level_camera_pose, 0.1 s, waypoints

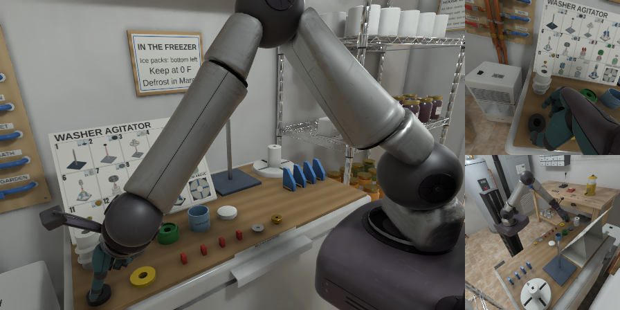R -272 378 393, -40 91 -13, -29 0 96, 34, tips 15 13 124, 15 81 126, 6 44 74, -10 40 66, -21 39 60. Base. Camera 432, -1 33 95, 100 4 0
R432595348460591487471500596034t500500500i500500500m500500500r500500500l500500500 B500500500

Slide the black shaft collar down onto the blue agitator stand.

R432596348i501500499m500500499l501500500 B499500500
